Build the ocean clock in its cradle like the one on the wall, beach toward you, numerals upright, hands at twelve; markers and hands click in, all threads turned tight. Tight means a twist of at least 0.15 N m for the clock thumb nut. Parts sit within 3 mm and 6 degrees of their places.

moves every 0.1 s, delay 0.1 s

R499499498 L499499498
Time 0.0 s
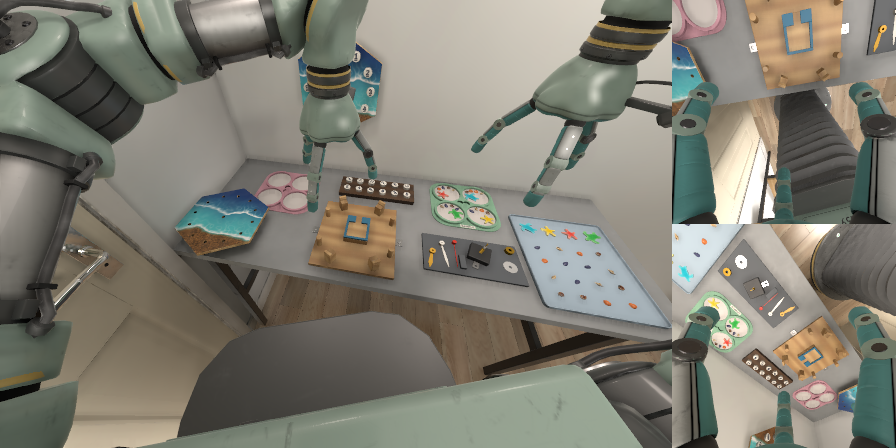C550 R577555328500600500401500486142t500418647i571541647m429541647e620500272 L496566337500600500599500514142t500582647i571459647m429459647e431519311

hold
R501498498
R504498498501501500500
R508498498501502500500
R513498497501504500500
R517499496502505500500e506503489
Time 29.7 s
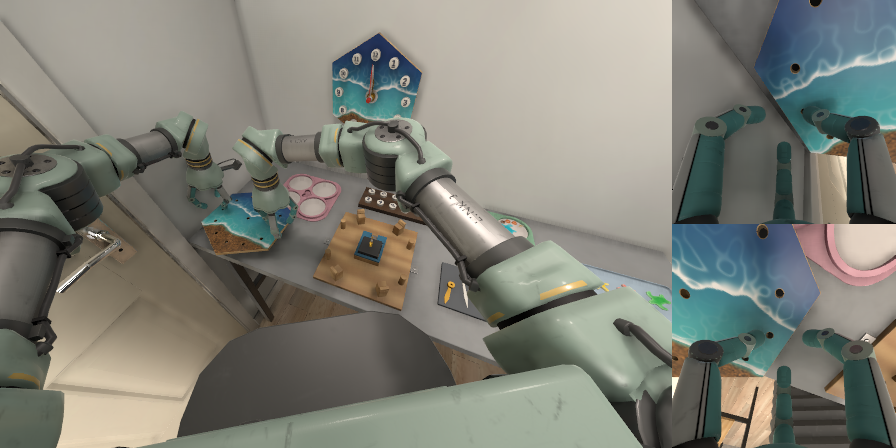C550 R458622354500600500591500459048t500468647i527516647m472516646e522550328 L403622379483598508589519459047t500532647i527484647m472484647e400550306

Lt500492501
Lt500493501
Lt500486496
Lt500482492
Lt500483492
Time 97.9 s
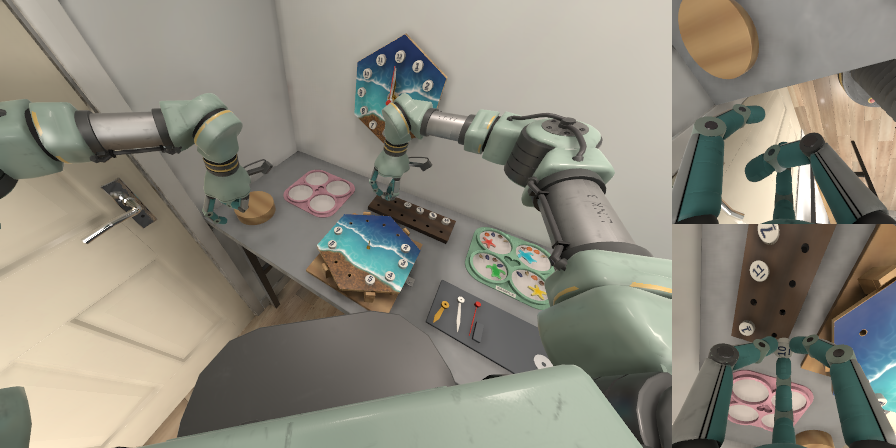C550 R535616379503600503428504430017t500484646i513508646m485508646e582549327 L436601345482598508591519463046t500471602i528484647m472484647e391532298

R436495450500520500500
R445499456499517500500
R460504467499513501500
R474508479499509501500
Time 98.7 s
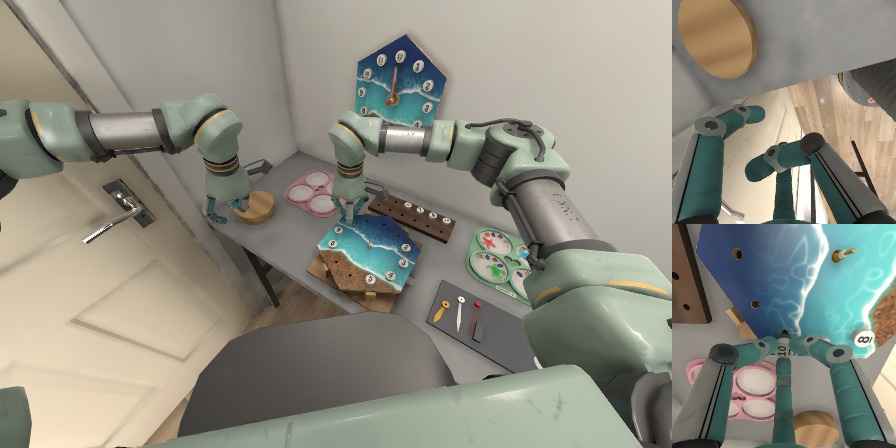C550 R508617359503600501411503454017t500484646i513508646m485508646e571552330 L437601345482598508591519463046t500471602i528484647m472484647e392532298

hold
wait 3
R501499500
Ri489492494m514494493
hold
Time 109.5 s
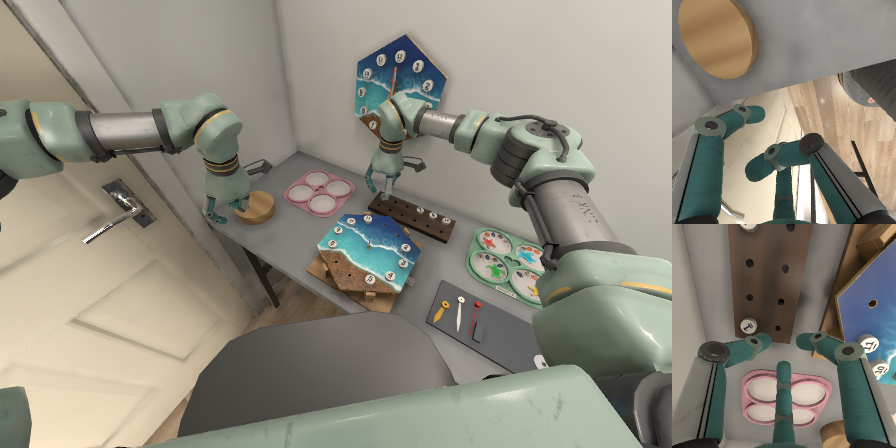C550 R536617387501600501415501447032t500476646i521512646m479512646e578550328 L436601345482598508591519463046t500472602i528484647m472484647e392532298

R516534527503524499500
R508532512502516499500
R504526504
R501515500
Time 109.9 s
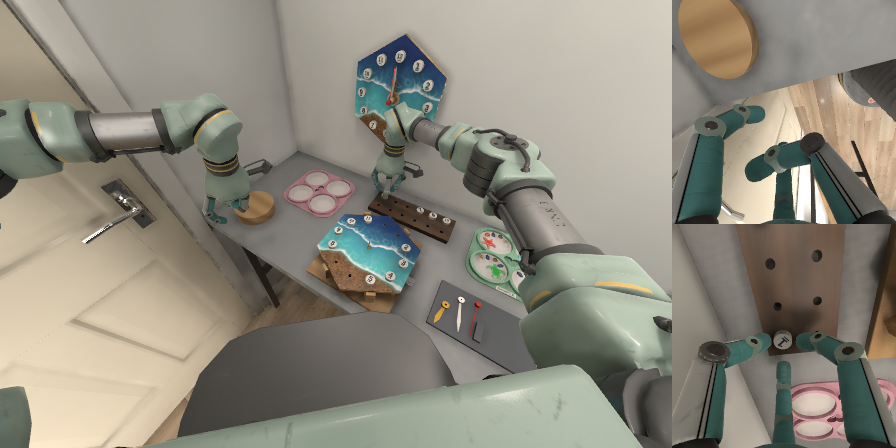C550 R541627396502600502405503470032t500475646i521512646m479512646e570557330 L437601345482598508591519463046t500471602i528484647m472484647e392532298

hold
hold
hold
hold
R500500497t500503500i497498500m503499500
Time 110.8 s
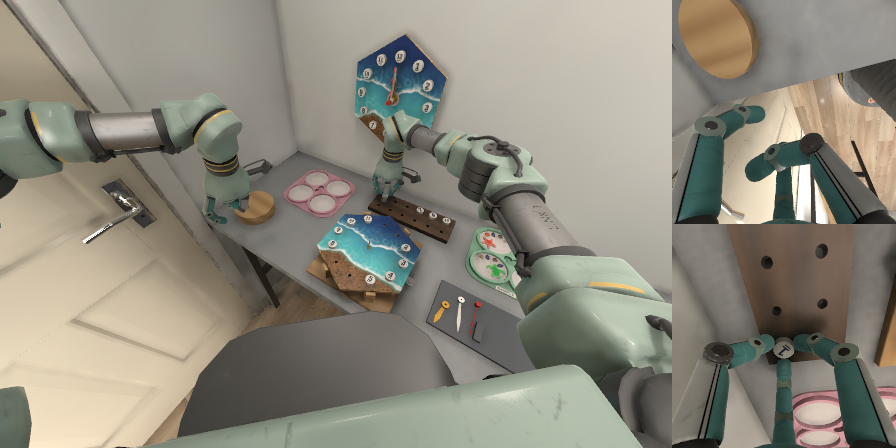C550 R541631396502600503404503471024t500479646i517510646m483510646e568560330 L436601345482598508591519463046t500472602i528484647m472484647e392532298

R500497498t500504500i496498500m504498500
R500492498500501500500t500499500i500499500m504498500
R500485497500502500500t500503499i495497498m504497498
R500474495500505500500t500507497i490494495m509495495
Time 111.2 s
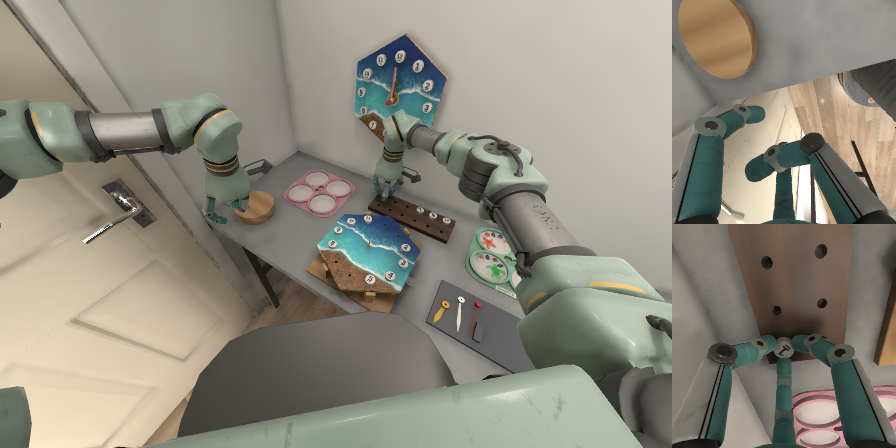C550 R541630396502600503404503472020t500481647i516509647m485509647e568560330 L437601345482598508591519463046t500471602i528484647m472484647e392532298

R501466489500509500500t500512495i485492492m512493493
R501462475500515500500m512493493
R501464458500519500500i487493493
R501473441500523500500
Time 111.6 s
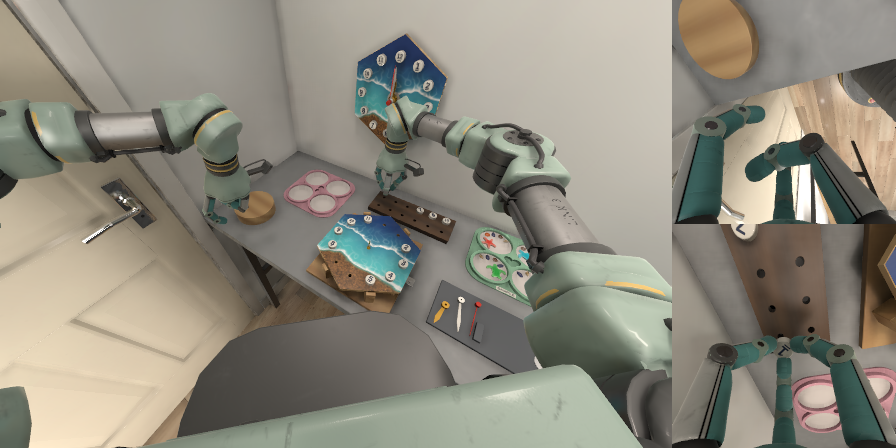C550 R542621393503600503402503482017t500482646i514508646m486508646e573555329 L437601345482598508591519463046t500472602i528484647m472484647e392532298

R501482429500525501500
R501489421500526501500
R501492419499527500500
R501496423499525500500
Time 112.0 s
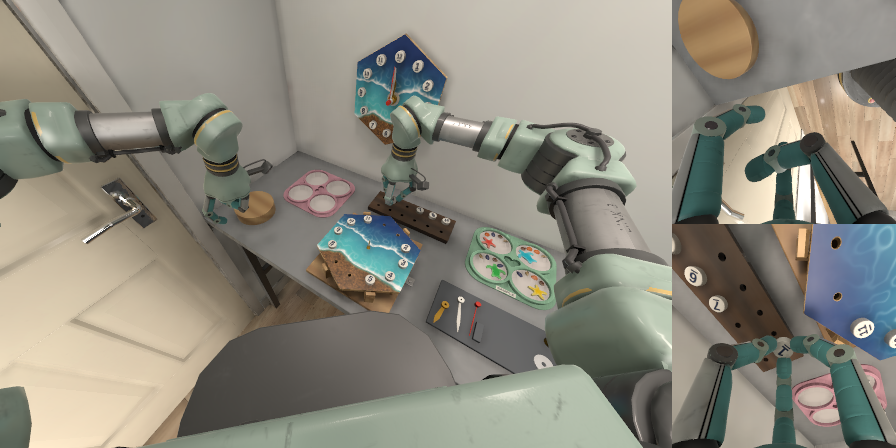C550 R542615372503600503400502509017t500482646i514508646m486508646e590551323 L436601345482598508591519463046t500471602i528484647m472484647e391532298

R501499432499522500500
R501504450499517500500
R500508467499512500500
R500508482
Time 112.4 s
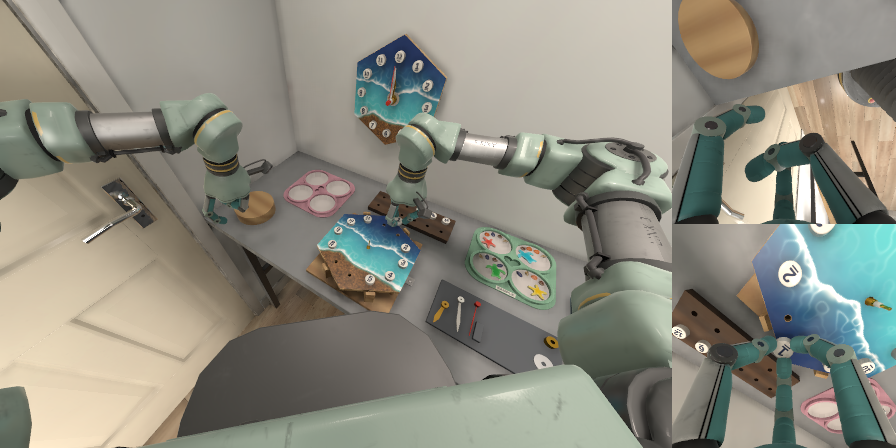C550 R542615352503600502405503532017t500482646i514508646m486508646e601553317 L436601346482598508591519463046t500471602i528484647m472484647e391532299

hold
hold
hold
hold
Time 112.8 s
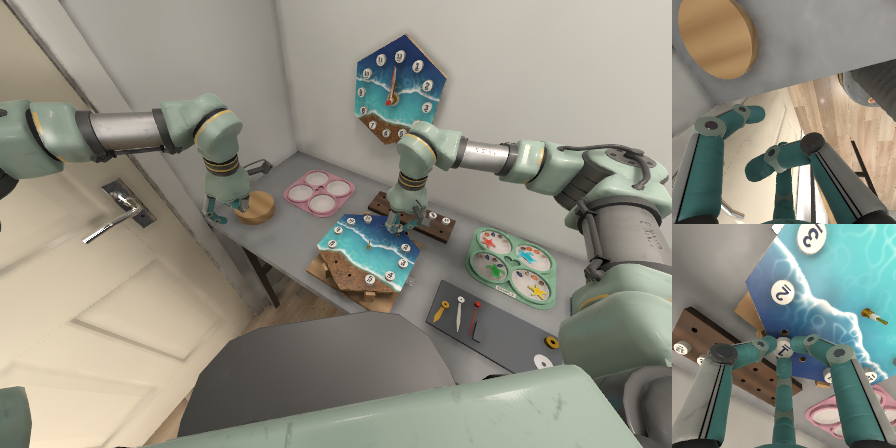C550 R542617349504600501407503536017t500482646i514508646m486508646e603555316 L436601346482598507591519463046t500472602i528484647m472484647e391532299

hold
R500500495500501500500
R501503492500502500500
R501504492
R500505494m510493494
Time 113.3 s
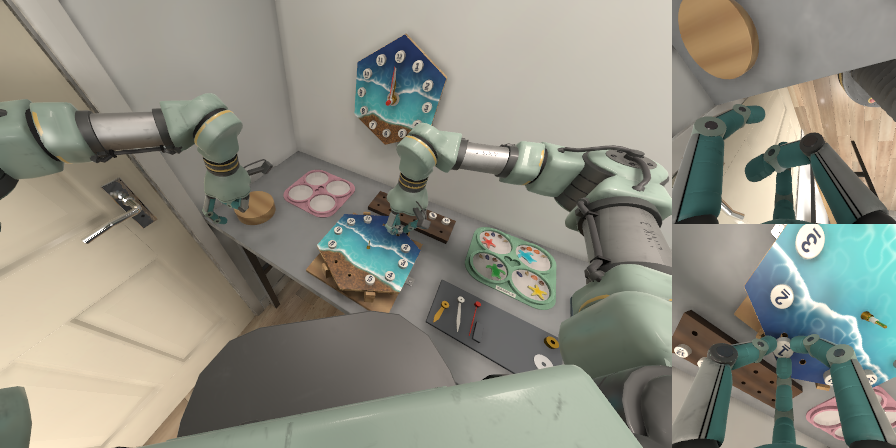C550 R542618348504600501407503537017t500482646i514508646m486508646e603556316 L436601346482598508591519463046t500471602i528484647m472484647e391532299

R500505497
R499505499
R499505499
R499504499
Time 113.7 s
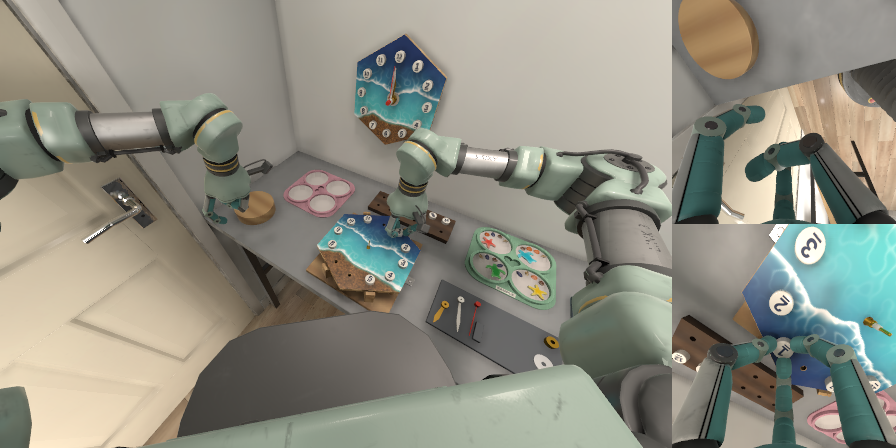C550 R542620347504600501407503537017t500482646i514508646m486508646e603557316 L436601346482598508591519463046t500472602i528484647m472484647e391532299

hold
R500501499
hold
hold
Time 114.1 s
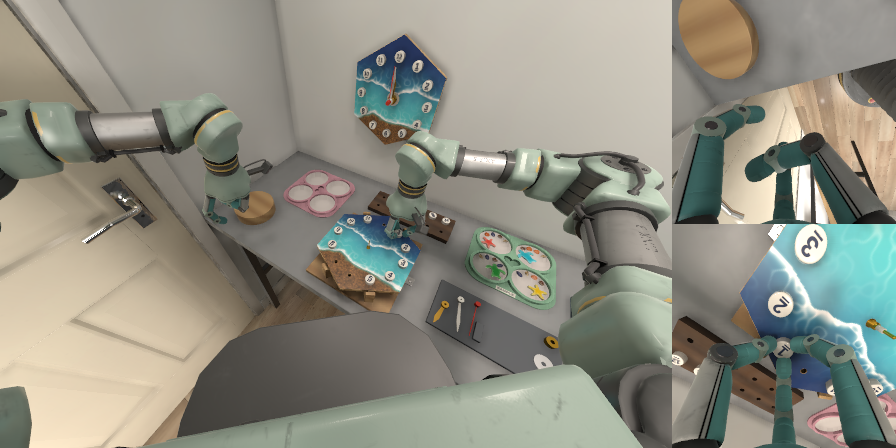C550 R542621347504600501407503537017t500482646i514508646m486508646e603558316 L436601346482598508591519463046t500471602i528484647m472484647e391532299

hold
hold
Rt500505498i494496497m505496498
R500499499t500499500i499500500m501500500
Rt500498500i501501500m499501500
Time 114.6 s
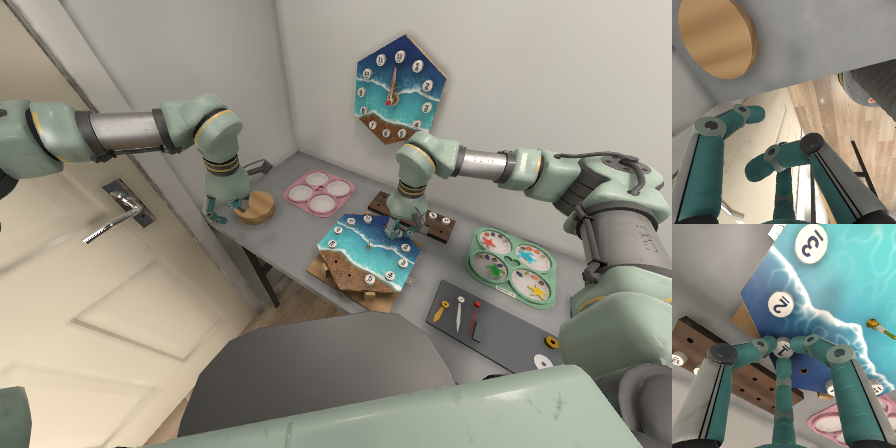C550 R542621347504600501407503537018t500482646i514508646m485508646e603558316 L436601346482598508591519463046t500471602i528484647m472484647e391532299

R500497499t500497500i502501500m498501500
R500491499t500497500i503502500m497502500
R501485500500497500500t500495500i505503500m495503500
R507483508500489500500t500497500
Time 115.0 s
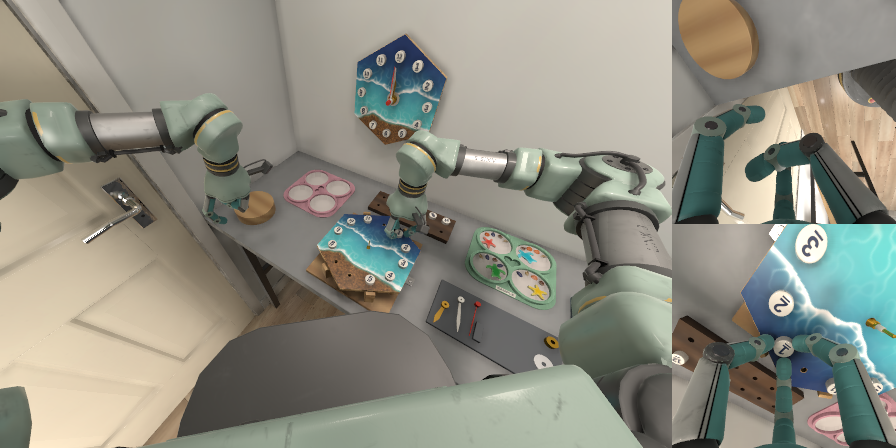C550 R542620347504600501407503537024t500478647i517510647m483510646e603558316 L436601346482598508591519463046t500472602i528484647m472484647e391532299

R515484518499478500500t500498500
R525489531499466500500i502501500
R534494540498456501500
R540498548499449501500
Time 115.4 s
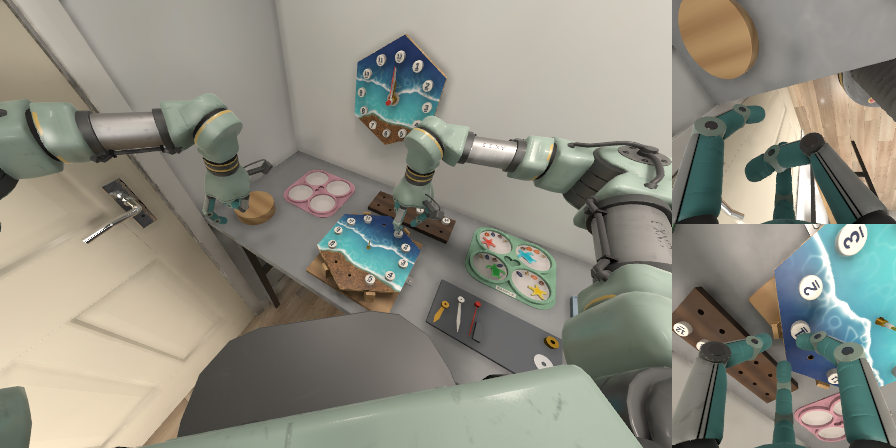C550 R547616353503600501401503513032t500476647i521512647m479512646e605553315 L436601346482598508591519463046t500471602i528484647m472484647e392532299

R544502552499444501500
R545508553499441501500
R543516551500441501500
R534526540500446501500
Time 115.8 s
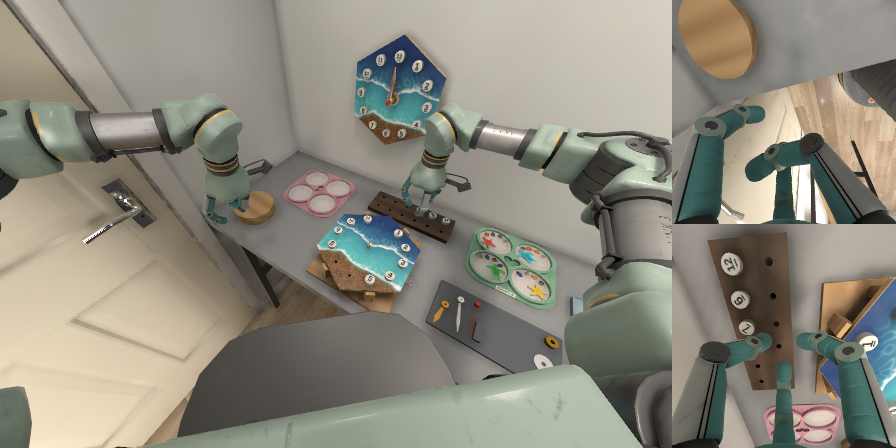C550 R561617370501600500411501455032t500476647i521512647m479512646e605550315 L436601346482598508591519463046t500472602i528484647m472484647e391532299

R522534526500454501500
R511533513501468500500
R504527504501481500500
R501516500
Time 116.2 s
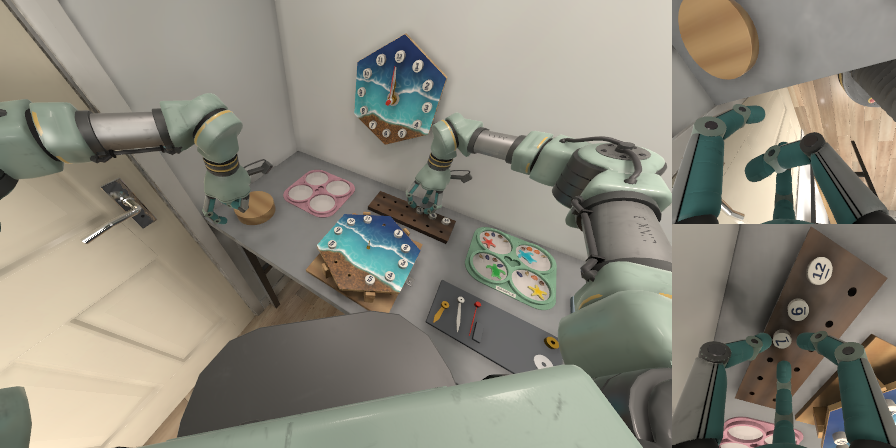C550 R568627378500600500441500419032t500476647i521512647m479512646e601554317 L436601345482598508591519463046t500471602i528484647m472484647e391532298

R500508499
hold
hold
hold
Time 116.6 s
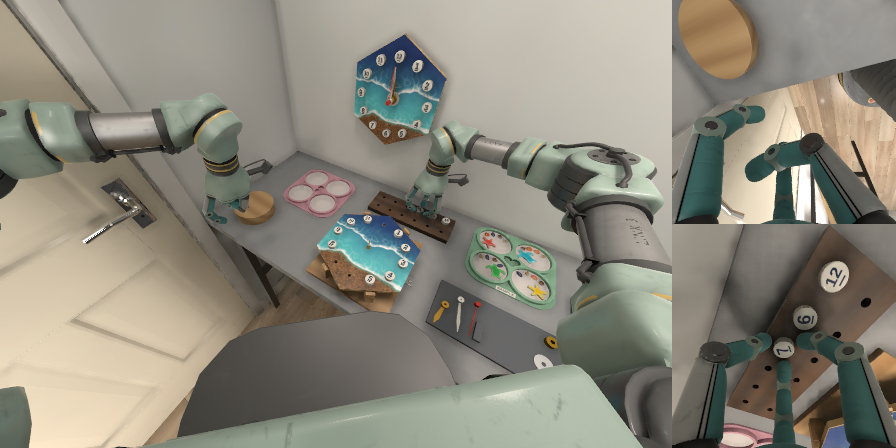C550 R568631379500600500445500417032t500476647i521512647m479512646e601556317 L436601345482598508591519463046t500471602i528484647m472484647e391532298

R499499498t500504500i497498500m503499500
R499500498t500505500i495497500m504498500
Rt500505500
Rt500505500i495497500m504497500
Rt500505500i495497500m504497500
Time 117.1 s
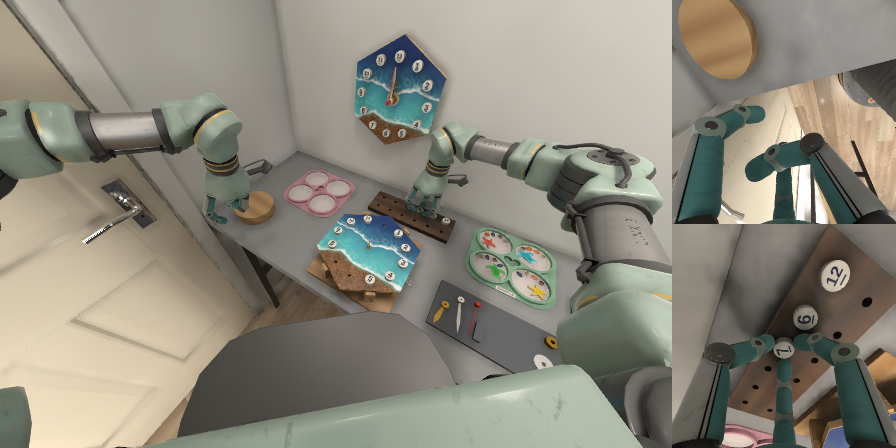C550 R568631379500600500445500417024t500480647i518510647m482510646e601556317 L436601346482598508591519463046t500472602i528484647m472484647e391532298

R499497499t500505500i495497500m504497500
R499491499t500502499i496498498m503498499
R499482499500501500500t500506497i491495495m508496496
R500469499500504500500t500510494i487492491m513493492
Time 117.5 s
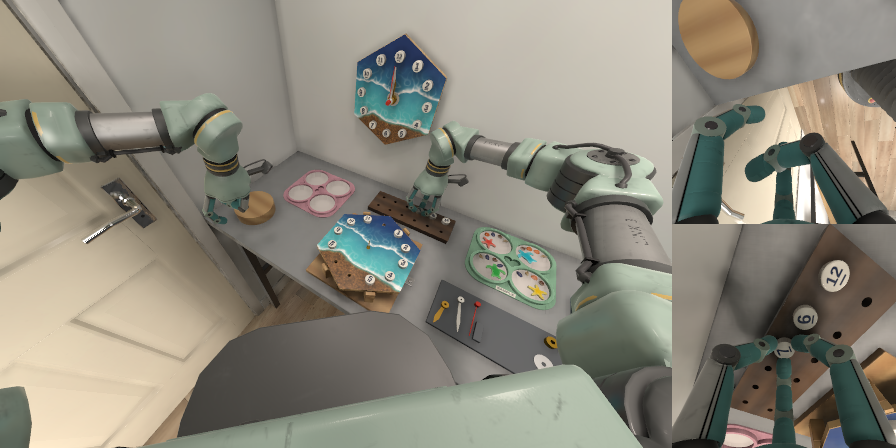C550 R568631379500600500444500417019t500483648i515509648m484509647e601556317 L436601346482598508591519463046t500471602i528484647m472484647e391532299

R498458497500508500500t500511494i486492492m514492492e500476501 Le502502502
R489449490500512500500
R476445481500515500500i487492493m513493493
R458456468500518500500
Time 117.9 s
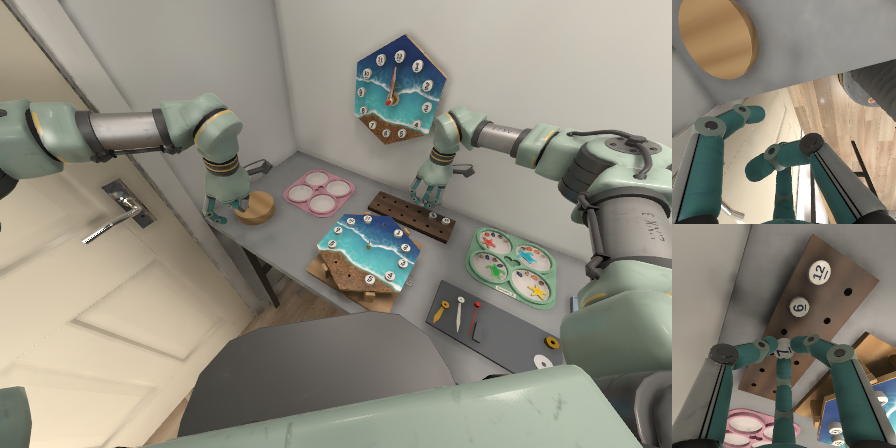C550 R568622379500600500440500420017t500484646i514508646m485508646e602550317 L436601345482598508591519463046t500472602i528484647m472484647e391532298

R443472457500519500500
R433487449499520500500
R428494446499520500500
R427497445499521500500
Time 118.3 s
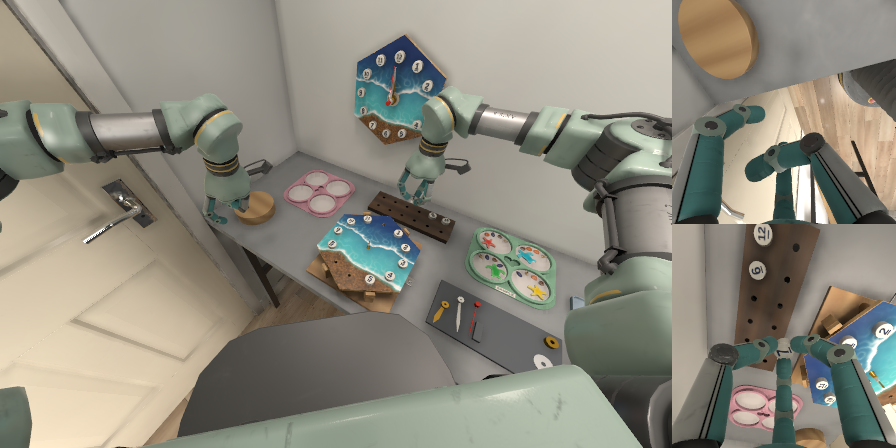C550 R555610369500600501426501432017t500484646i514508646m485508646e602544317 L436601346482598508591519463046t500471602i528484647m472484647e391533299

R427498445500521500500
R427499444500521500500
R427499444500521501500
R427499444500521501500
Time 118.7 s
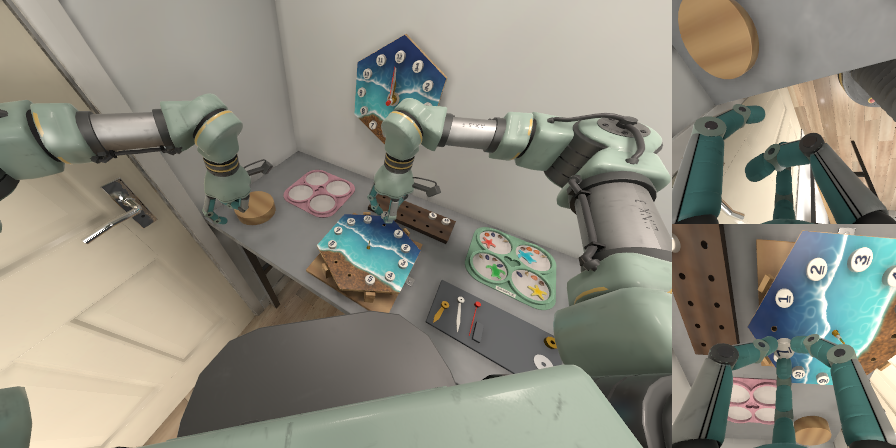C550 R529609351501600500412501453017t500484646i514508646m485508646e593546322 L436602346482598507591519463046t500472602i528484647m472484647e391533299

R429501445500521501500
R435507451500519501500
R446515458499517501500
R463521471499513501500
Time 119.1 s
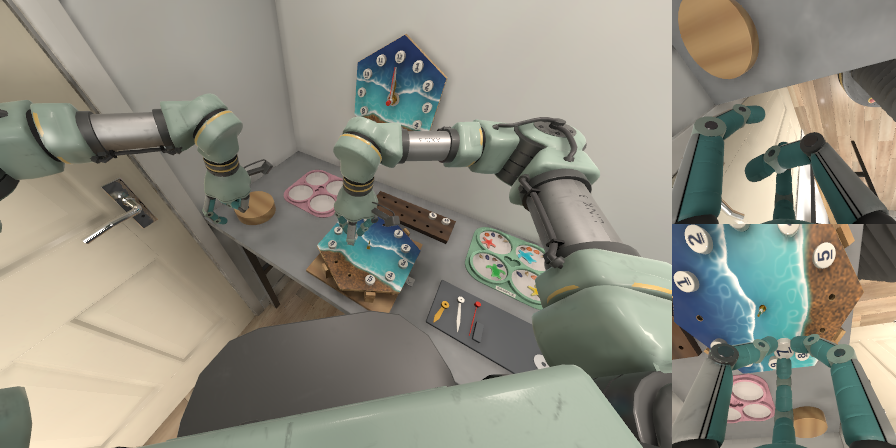C550 R507610334500600501404501473017t500484646i514508646m485508646e577550329 L437602346482598508591519463046t500472602i528484647m472484647e392533299

R479522483499509500500
R492516492500505500500
R498509497
hold
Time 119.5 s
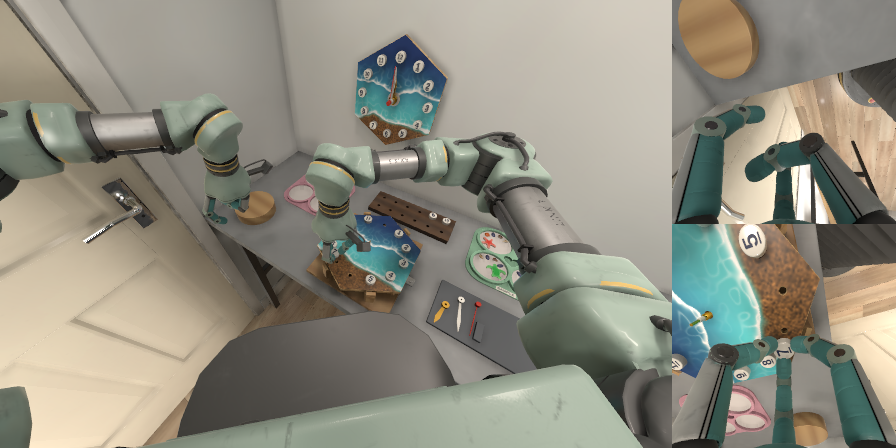C550 R497615327500600500401500484017t500484646i514508646m485508646e567557331 L437602346482598508591519463046t500471602i528484647m472484647e392533299

hold
hold
hold
hold
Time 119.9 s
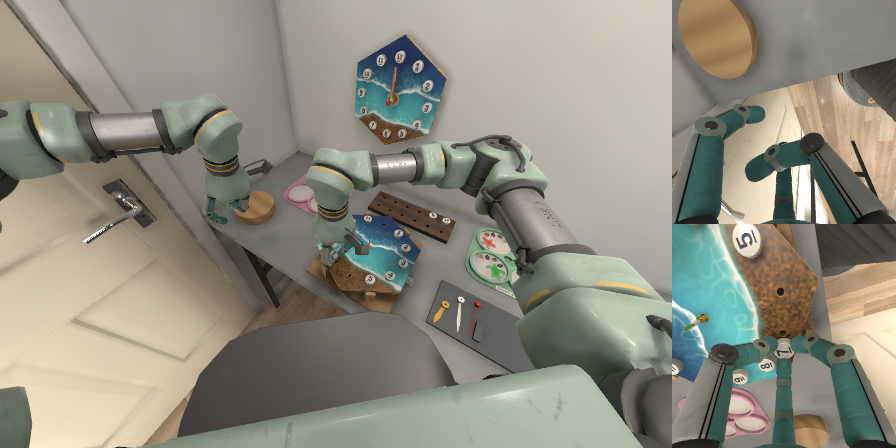C550 R497617327500600500401500486017t500484646i514508646m485508646e567558331 L437602346482598508591519463046t500472602i528484647m472484647e392533299

hold
R502499500
hold
hold
hold
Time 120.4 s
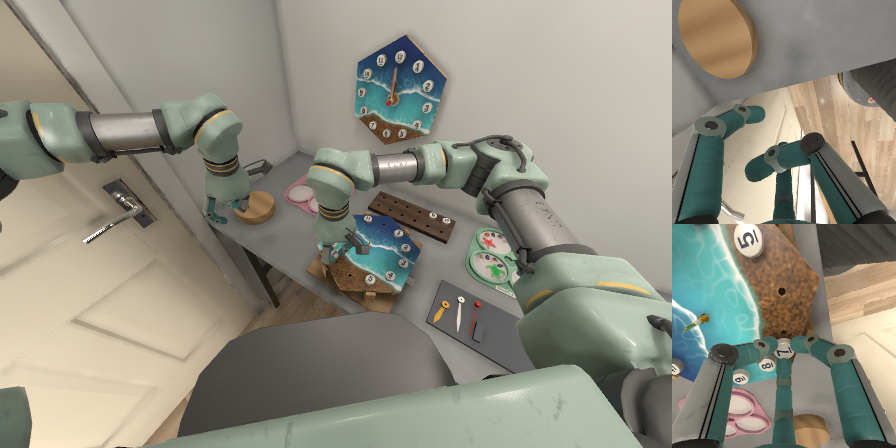C550 R497617327500600500401500486017t500484646i514508646m485508646e567558331 L437602346482598508591519463046t500471602i528484647m472484647e392533299

hold
hold
R503500495
R505502492
R506504492
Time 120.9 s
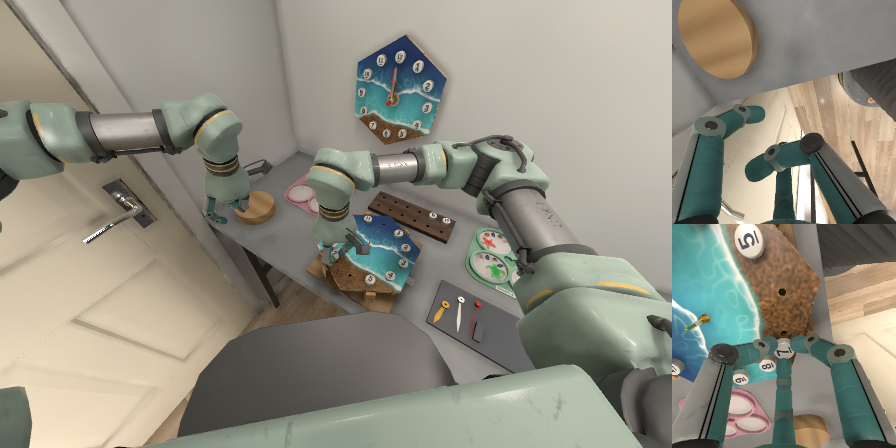C550 R498617327500600500401500486017t500484646i514508646m485508646e567558331 L437602346482598508591519463046t500471602i528484647m472484647e392533299

R504505495
R502505497
R501506498
R500505499
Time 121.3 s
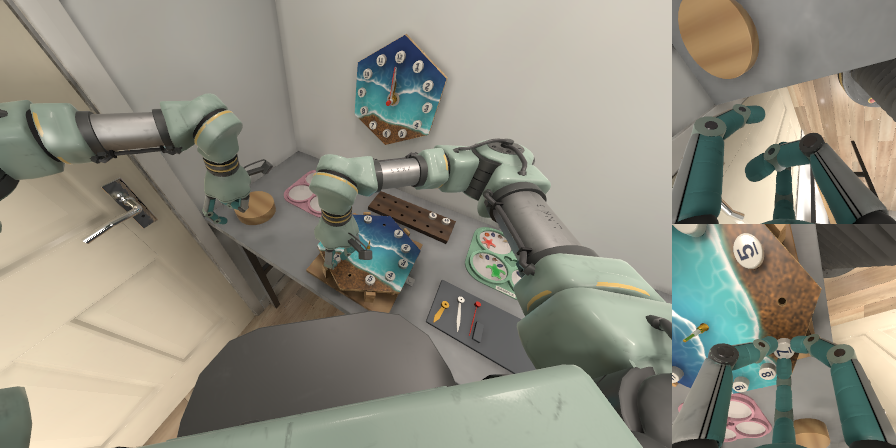C550 R499619325500600500401500486017t500484646i514508646m485508646e568559331 L437602346482598508591519463046t500472602i528484647m472484647e392533299

R500504499
hold
R501501499
hold
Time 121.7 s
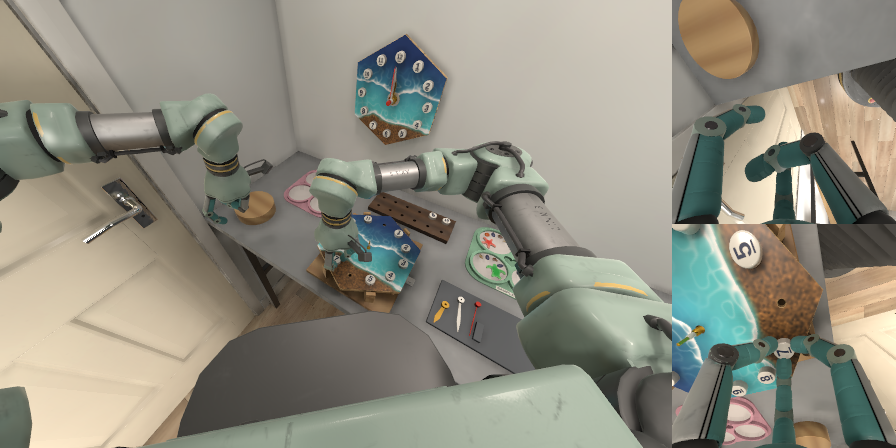C550 R499621325500600500401500486017t500484646i514508646m485508646e568561330 L437602346482598508591519463046t500471602i528484647m472484647e392533299

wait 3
Rt500505498i494496497m507496497
Rt500499500i499500500m501500500
Rt500498500i501501500m499501500
R500497499t500497500i502501500m498501500
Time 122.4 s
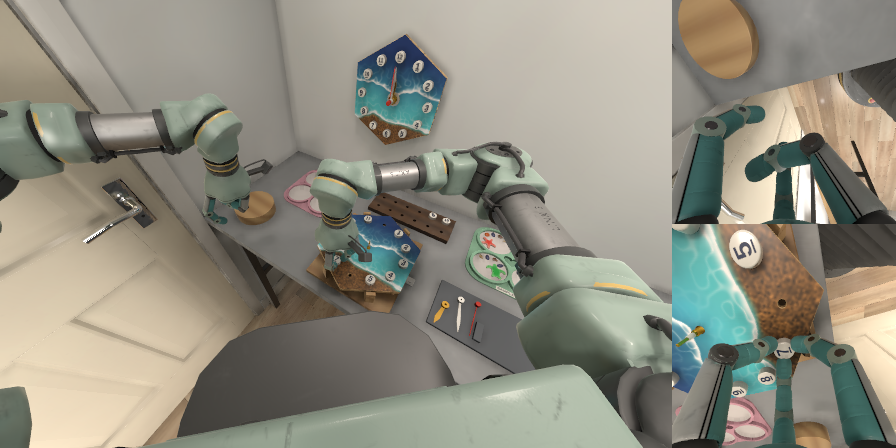C550 R499621325500600500401500486019t500483646i515509647m485509647e569561330 L437602346482598508591519463046t500471602i528484647m472484647e392533299

R501490499t500497500i503502500m497502500
R502482500500499500500t500495500i505503500m495503500
R511475505500497500500
R523473512500494500500t500497500
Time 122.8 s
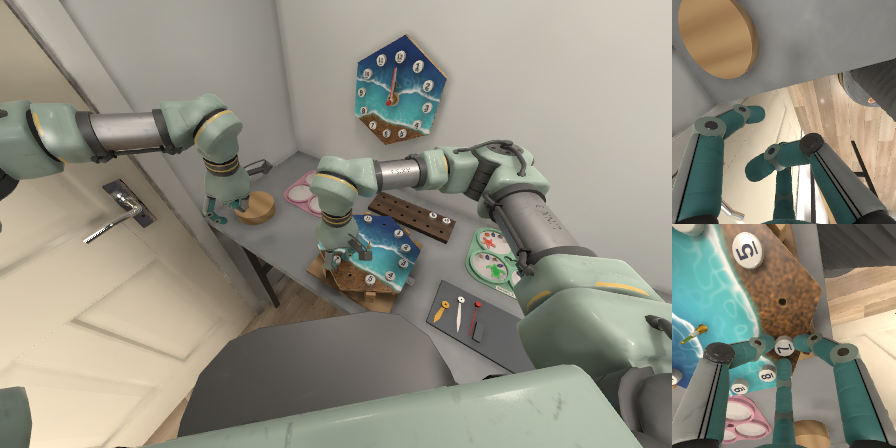C550 R499619325500600500401500485026t500479646i518511647m482511647e569559330 L437602346482598508591519463046t500472602i528484647m472484647e392533299

R541478524500490500500
R557486533500487500500
R569493541500485500500
R576497545500484500500
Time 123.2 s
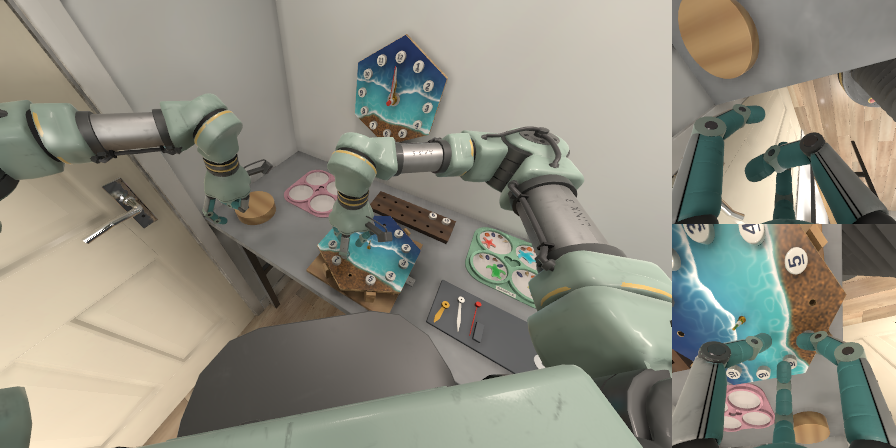C550 R509612332500600500403500477033t500476646i521512647m479512647e579553328 L437602346482598508591519463046t500471602i528484647m472484647e392533299

R579498547500484500500
R580498547500484500500
R580498547500483500500
R580498547501483500500e535490476
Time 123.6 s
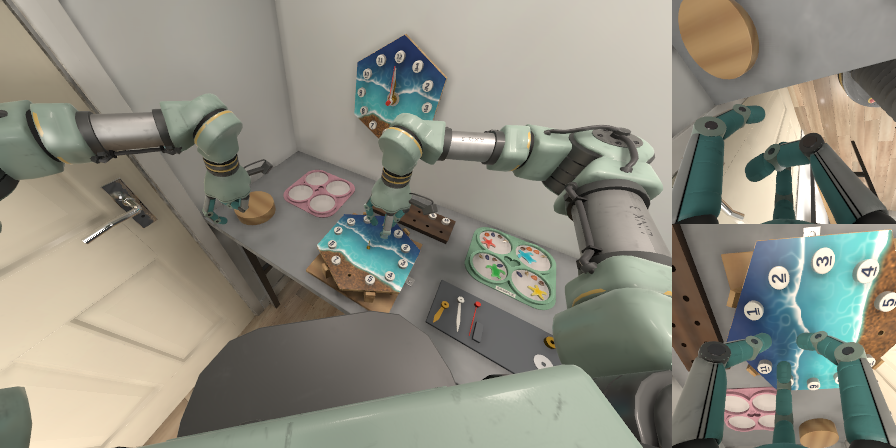C550 R533612346500600500408500460033t500476646i521512647m479512647e598549319 L436601346482598508591519463046t500472602i528484647m472484647e391533299

R580499547501483500500e527491480
R579500547501483499500
R576510545501483499500
R569521540501483499500
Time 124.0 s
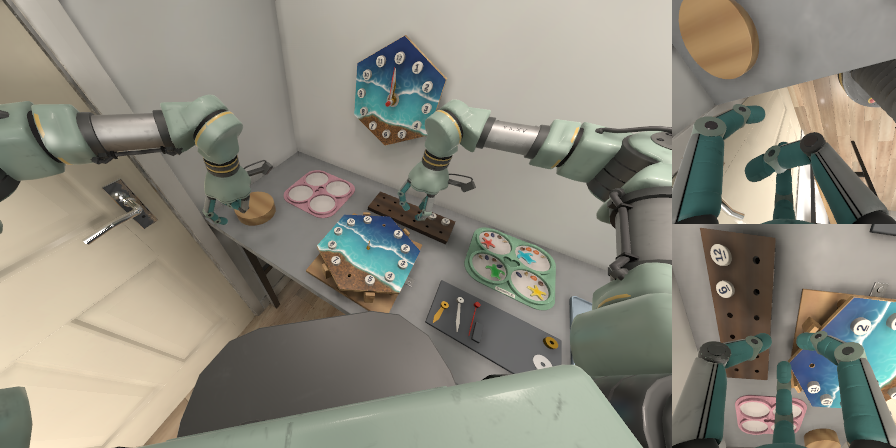C550 R558612361499600500417499444033t500476646i521512647m479512647e608547312 L436602346482598508591519463046t500471602i528484647m472484647e391533299

R550537529501485499500
R530547517500487499500
R513545506500491500500
R504535501501494500500
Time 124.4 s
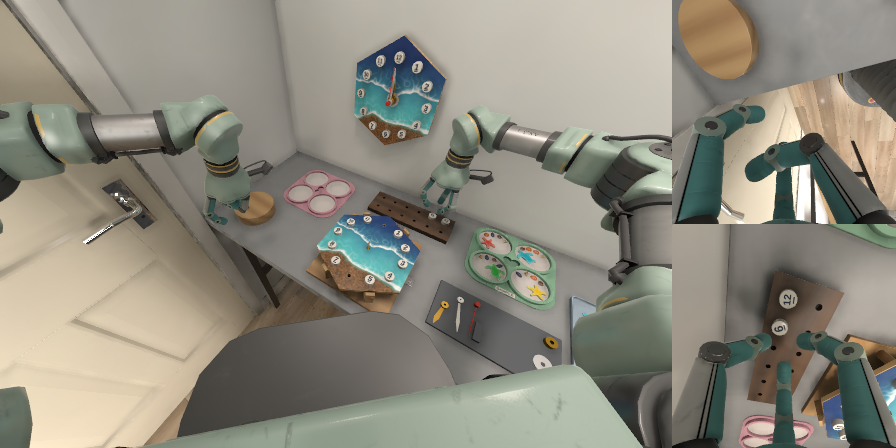C550 R576622372500600500427499431033t500476646i521512647m479512647e610551311 L436602346482598508591519463046t500471602i528484647m472484647e391533299

R500520499
hold
hold
hold
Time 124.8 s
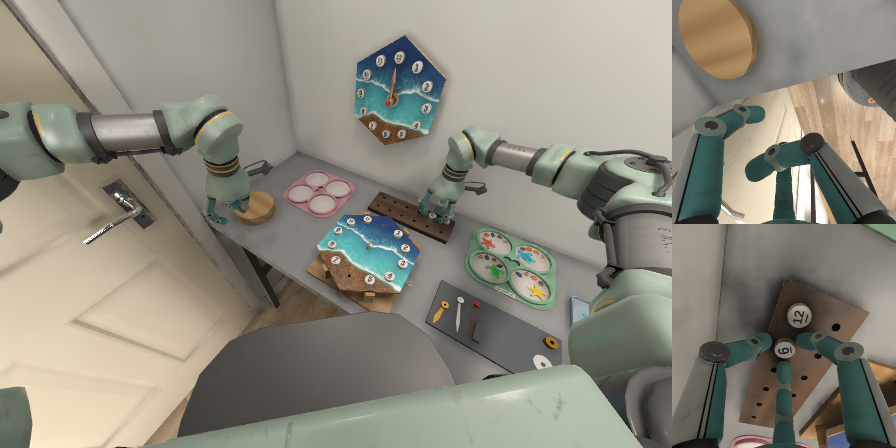C550 R578631373500600500431500428033t500476646i521512647m479512647e609556311 L436602345482598508591519463046t500472602i528484647m472484647e391533299

R499499499
hold
Rt500505500i495497500m505497500
R498500498
Rt500505500i495497500
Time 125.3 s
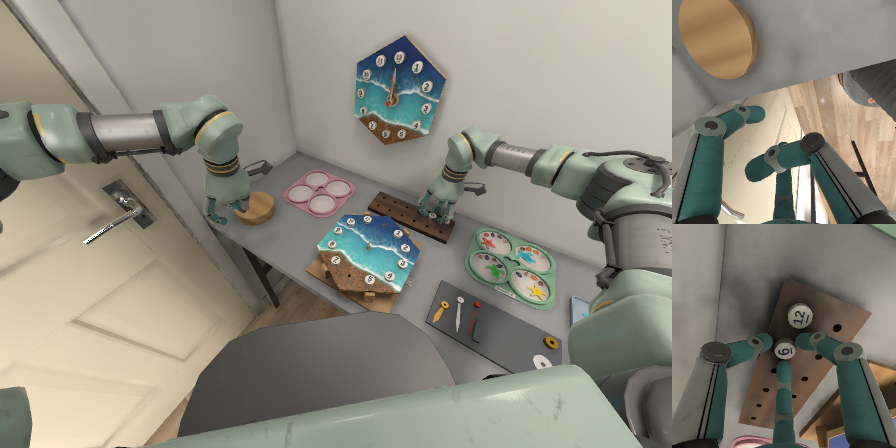C550 R578631373500600500431500428031t500477646i520512647m479512647e609556311 L436602346482598508591519463046t500471602i528484647m472484647e391533299

Rt500505500i495497500m505497500
Rt500505500i495497500m505497500
Rt500505500i495497500m502499500
Rt500503498i495497497m504497497
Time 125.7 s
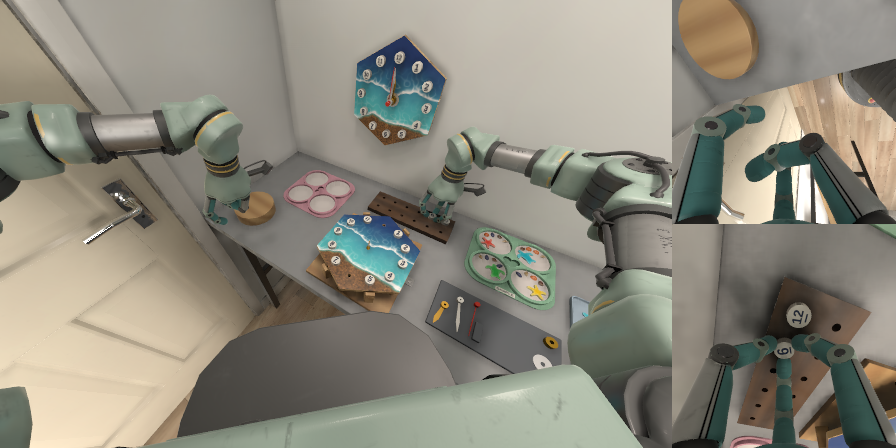C550 R577632373500600500431500428020t500483647i516509648m484509648e609556311 L436602346482598508591519463046t500471602i528484647m472484647e391533299

Rt500506496i490494494m510494494
R499495499t500510494i485492490m515491491
R499486499i486492492
R499474498500502500500m514493493
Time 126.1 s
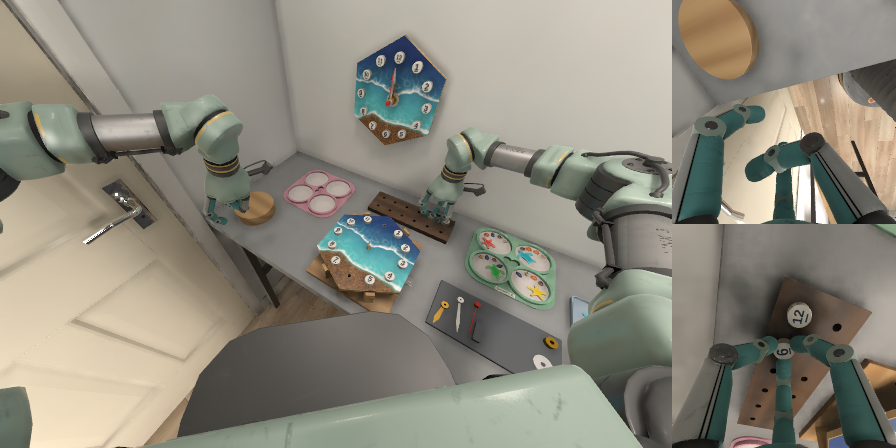C550 R577631373500600500431500428017t500483646i514508646m485508646e609556311 L436602346482598507591519463046t500472602i528484647m472484647e391533299

R500462498500504500500i487493493
R493452493500507500500
R482444485500509500500
R465450472500510500500
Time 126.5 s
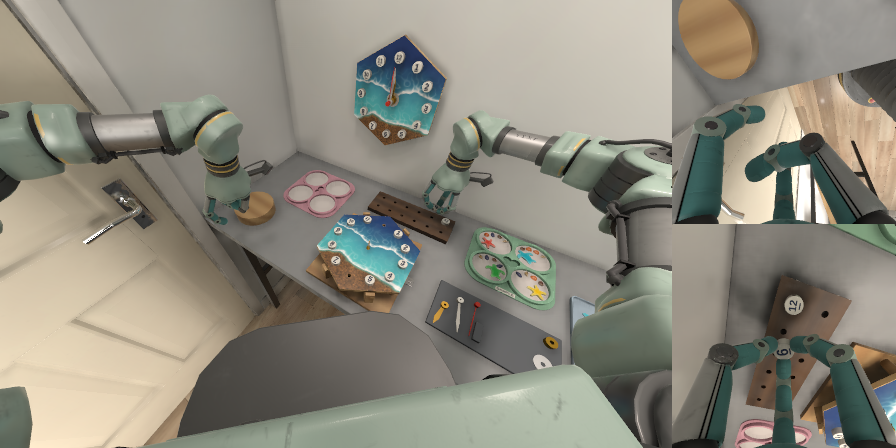C550 R576620372499600500428500431017t500483646i514508646m485508646e610551310 L436602346482598508591519463046t500471602i528484647m472484647e391533299

R448465459500511500500
R436481449499512499500
R430492444499512500500
R427496442499512500500e480500516
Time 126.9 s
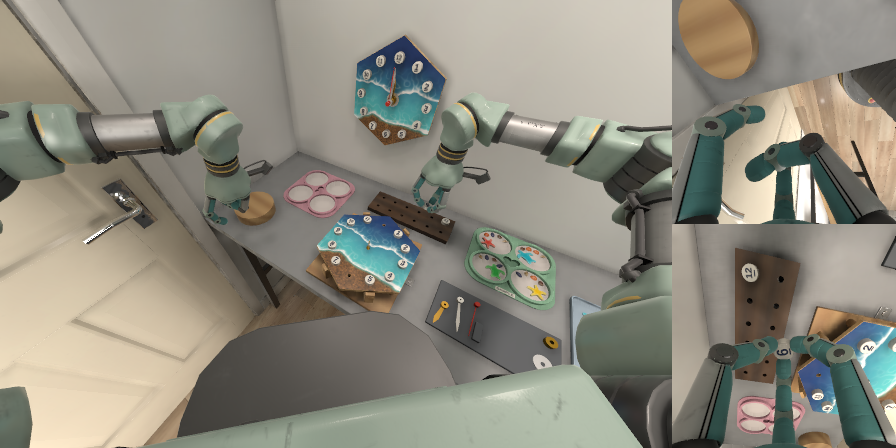C550 R561610360500600501420500440017t500483646i514508646m485508646e611546310 L436602346482598508591519463046t500472602i528484647m472484647e391533299

R427498442500512500500e473504521
R427499441500513500500e466505525
R427498441500513500500e457508529
R427499441499513501500e451509530
